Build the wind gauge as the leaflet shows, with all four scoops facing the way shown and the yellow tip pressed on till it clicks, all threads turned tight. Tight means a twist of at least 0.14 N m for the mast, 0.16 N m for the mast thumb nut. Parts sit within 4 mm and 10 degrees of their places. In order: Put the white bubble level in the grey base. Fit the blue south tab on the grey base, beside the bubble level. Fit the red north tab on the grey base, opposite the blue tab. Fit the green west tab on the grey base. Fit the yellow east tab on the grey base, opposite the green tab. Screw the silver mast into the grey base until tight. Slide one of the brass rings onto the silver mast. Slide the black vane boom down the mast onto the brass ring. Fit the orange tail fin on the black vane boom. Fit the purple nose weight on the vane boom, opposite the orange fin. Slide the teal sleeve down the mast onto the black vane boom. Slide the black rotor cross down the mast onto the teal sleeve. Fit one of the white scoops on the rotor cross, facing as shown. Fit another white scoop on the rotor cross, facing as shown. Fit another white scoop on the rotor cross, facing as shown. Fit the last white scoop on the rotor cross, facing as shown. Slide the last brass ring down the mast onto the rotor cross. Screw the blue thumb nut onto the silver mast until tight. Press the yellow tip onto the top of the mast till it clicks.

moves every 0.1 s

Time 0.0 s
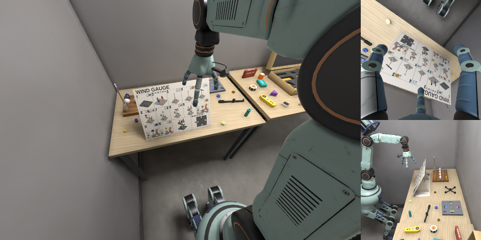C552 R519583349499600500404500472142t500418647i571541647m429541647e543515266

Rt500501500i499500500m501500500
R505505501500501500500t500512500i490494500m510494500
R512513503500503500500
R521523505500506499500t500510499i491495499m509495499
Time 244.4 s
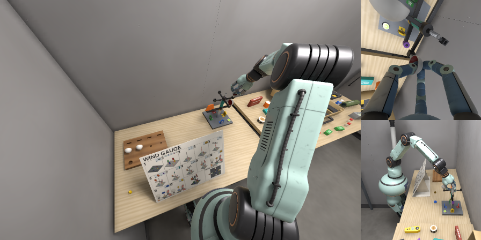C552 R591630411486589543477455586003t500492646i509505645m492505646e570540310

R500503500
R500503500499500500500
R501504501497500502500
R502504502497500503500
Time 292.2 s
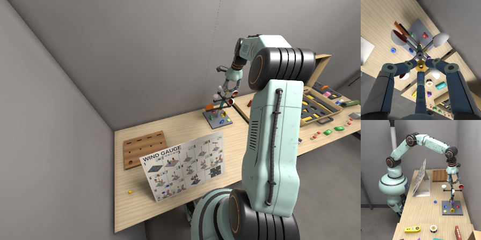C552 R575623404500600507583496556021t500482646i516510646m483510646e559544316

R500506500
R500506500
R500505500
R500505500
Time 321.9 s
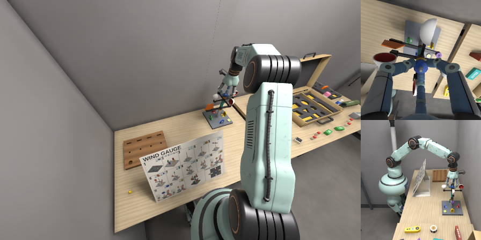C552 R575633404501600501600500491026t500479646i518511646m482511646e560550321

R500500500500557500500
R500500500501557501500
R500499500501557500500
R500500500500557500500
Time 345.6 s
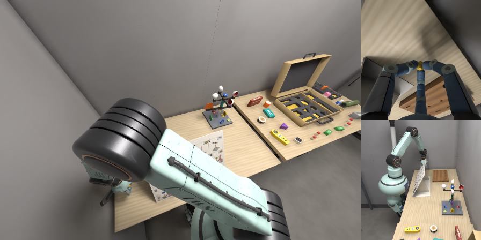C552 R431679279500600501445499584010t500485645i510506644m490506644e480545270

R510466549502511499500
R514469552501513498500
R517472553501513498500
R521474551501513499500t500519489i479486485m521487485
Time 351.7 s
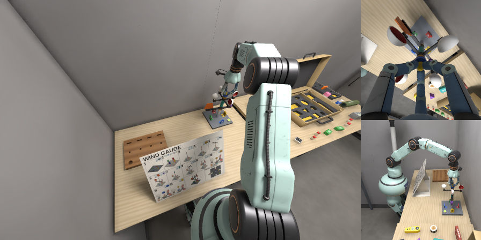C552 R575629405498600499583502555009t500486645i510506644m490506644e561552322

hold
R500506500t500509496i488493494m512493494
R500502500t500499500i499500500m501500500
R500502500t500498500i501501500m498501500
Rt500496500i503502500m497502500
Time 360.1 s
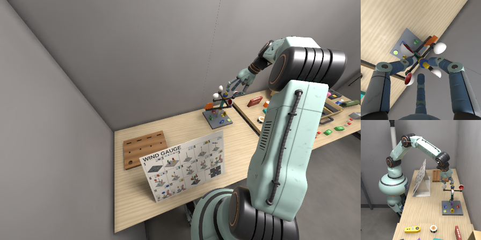C552 R580620396460591511459472587037t500474647i522513647m476514647e571542312

R507500496509517523500t500505500i495497500m504497500
R506501497510519521500t500505500i495497500m504498500
R510500497510521519500t500505500i495497500m504498500
R514501496509523517500t500505500i495497500m504498500
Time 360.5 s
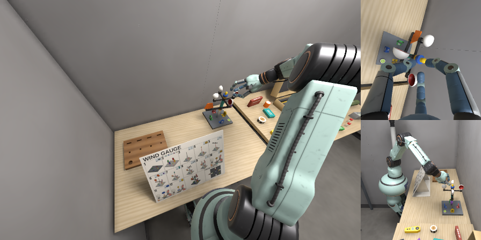C552 R583619395442572538497452588025t500480647i516509647m481511647e578538306

R520510497508526515500t500505500i495497500m504498500
R523522499506526514500t500505500i495497500m504498500
R523537502503524512500t500505500i495497500m504498500
R521549505500521510500t500505500m504497500
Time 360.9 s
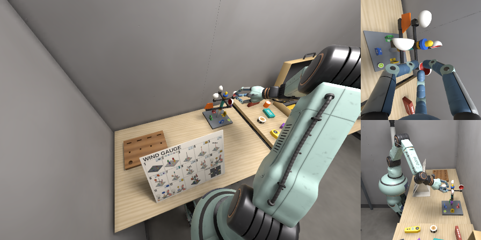C552 R593631396448557563538449577013t500487647i511506647m485509647e583539303

R516555504498517507500t500504500i497499499m504497500
R510555502497512505500m504497500
R505550499497507504500m505498500
R501542498497504503500t500503498i495497497m505498497
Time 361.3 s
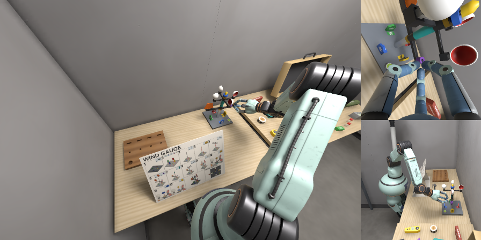C552 R597651397454556569553456572006t500490647i509505646m489506647e590551311

R499531497497502501500t500501500i500499500m501500500
R498520498498500500500i501500501m500500501
R499510498t500499501m500500501
hold
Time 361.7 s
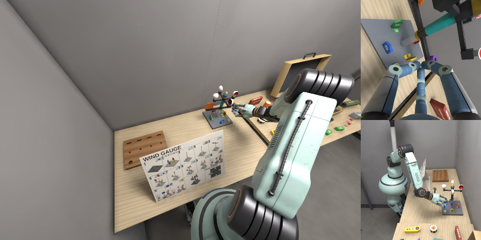C552 R597661396454557568555458573004t500490647i508505647m491505647e592557314

R500500500
hold
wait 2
R498501504500502501500
R496502508500503501500
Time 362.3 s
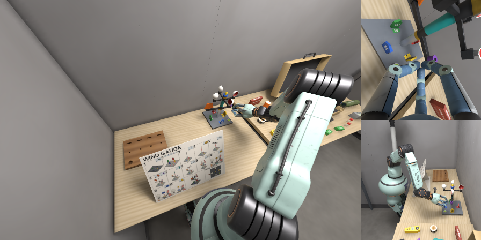C552 R597661397454557568556459572004t500490647i508505647m491505647e592557314

R496503510499504500500
R497503509499503500500
R498502506500500500500
R500501504500497500500
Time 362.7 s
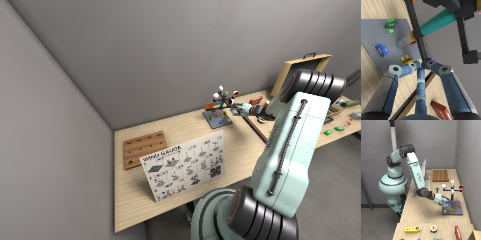C552 R595663401456558569558459571004t500490647i508505647m491505647e590558316

R501500504500496500500
R501500504500496500500
R501500503500496500500
R501500503500496500500
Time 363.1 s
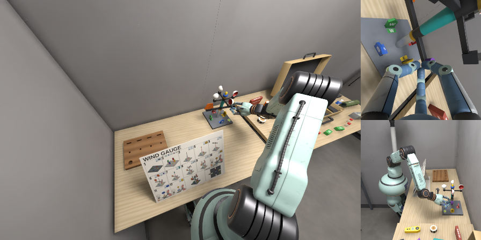C552 R596663402452558566554460574004t500490647i509505647m491505647e592561316

R501500503500495500500
R501500504501495500500
R501500504501496500500
R501500503500496500500
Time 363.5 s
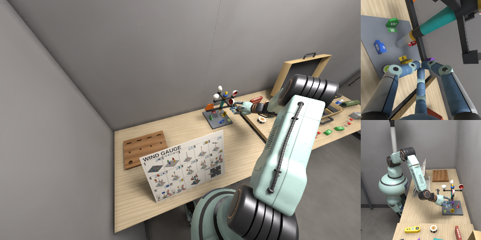C552 R596663404448557563548459577004t500490647i509505647m491505647e593563317

R500500502
hold
hold
hold
hold
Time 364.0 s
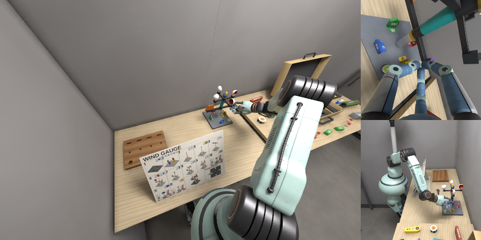C552 R596663404446558562547459579004t500490647i509505647m491505647e593564318

R500500501500498500500
R501500502500497500500
R501500502
R500500501500499501500
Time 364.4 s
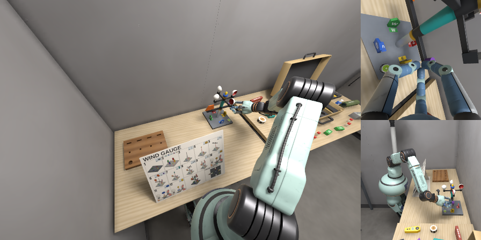C552 R596663405445558560544459580004t500490647i509505647m491505647e594566318

hold
hold
hold
R505495492
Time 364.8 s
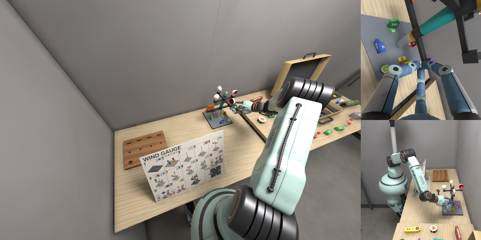C552 R596663405444557560544460580004t500490647i509505647m491505647e594566318

R510490483
R513488480
R513487481
R514482484501498500500
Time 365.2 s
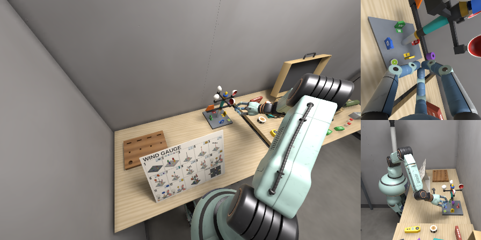C552 R601658397444557560544459580004t500490647i509505647m491505647e596560314

R514476486502495500500
R509473490502486500500
R501473495503477500500
R494478495501473500500
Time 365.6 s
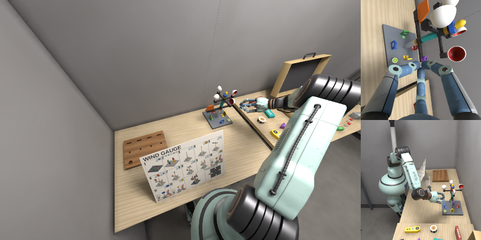C552 R604645392431555546523456587004t500490647i509505647m491505647e599559311

R489485495499473500500
R484492496498477500500
R480497498498482499500
R481499501498488500500
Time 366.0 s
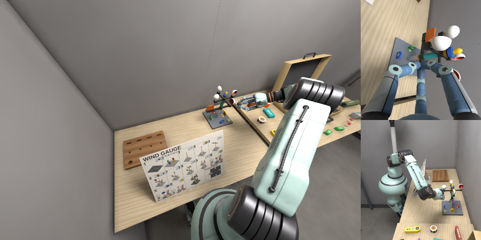C552 R597642389421557523496458591004t500490647i509505647m491505647e598566315

R486500502499494501500
R492500502
R498500501500499500500
hold
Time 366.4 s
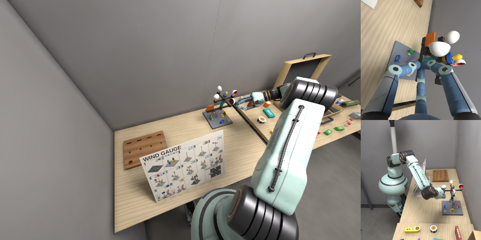C552 R593642390420557517490459591004t500490647i509505647m491505646e597568317

hold
hold
R495502500500499500500
R491504499500497500500
R490504499500497500500
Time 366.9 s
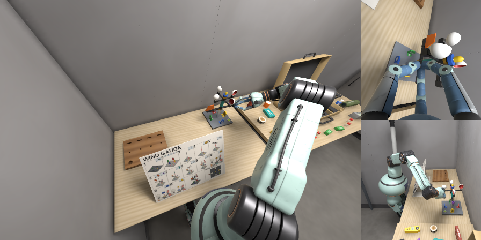C552 R591643389419557515489459591004t500490647i509505647m491505647e596568318

R490504500500497500500
R493502499500499500500
R497501498500502500500
R498500498500504500500
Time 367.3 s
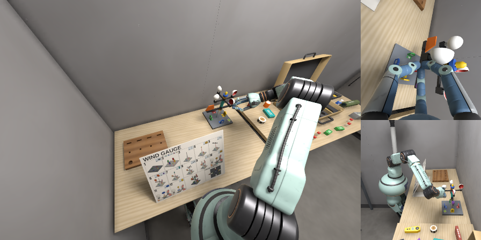C552 R588644389419557514487459590004t500490647i509505647m491505647e595567318

R498499498500504500500
R498500498500503500500
R498500498500503500500
hold
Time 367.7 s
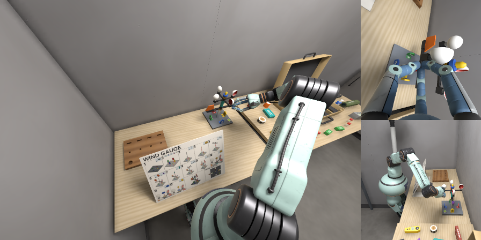C552 R587644388420557519493459591004t500490647i509505647m491505647e594563317

R500500499
hold
hold
hold
R499500500500501500500
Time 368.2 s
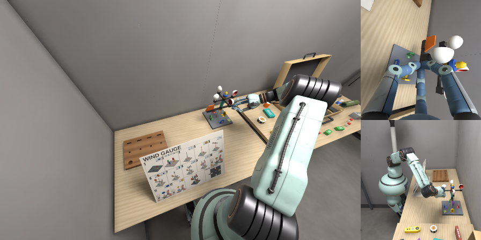C552 R587644388420557519493459591004t500490647i509505647m491505646e594563317

R499500499500502500500
hold
hold
hold
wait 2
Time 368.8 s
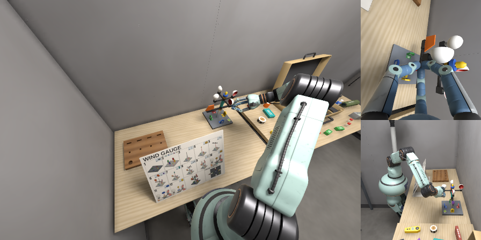C552 R587644388421557521495459591004t500490647i509505647m491505647e593562316

R510495500
R520490499
R524488499
R522486500501500499500
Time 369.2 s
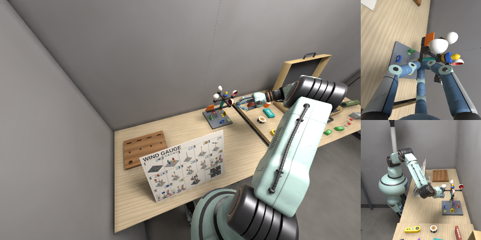C552 R595640388421557521494459591004t500490647i509505647m491505646e596563315

R517479503503499498500
R510471504503496496500
R498461502502492490500
R488455499500487484500
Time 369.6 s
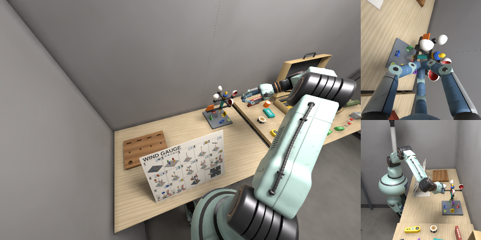C552 R598628388424563518485457589004t500490647i509505647m491505646e595559313

R484461497498485479500
R485474496496486476500
R487482497496487474500
R488485497497488473500
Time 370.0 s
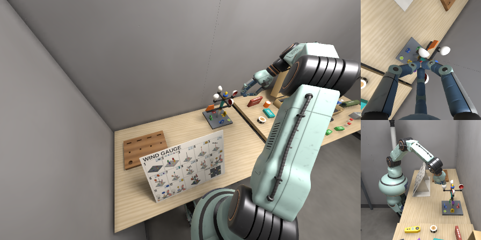C552 R592615386453588500451474583004t500490647i509505647m491505647e582547312

R487485497499488473500
R484483496501488474500
R476478494503487476500
R468473491504486479500
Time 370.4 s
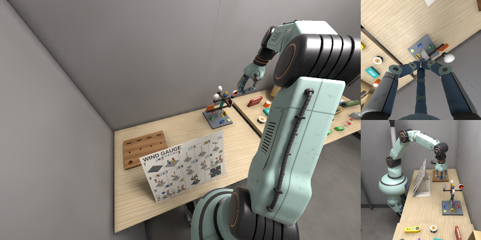C552 R584607384490599497430495572004t500490647i509505647m491505646e566534305

R465475490504488486500
R468481491502492493500
R477488494500495497500
R485493496500497499500
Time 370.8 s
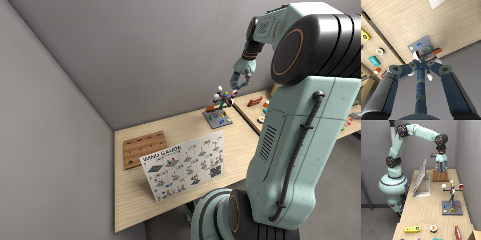C552 R573600380501600500423501563004t500490647i509505647m491505647e556526297

R492497498
hold
R500501500499500501500
hold
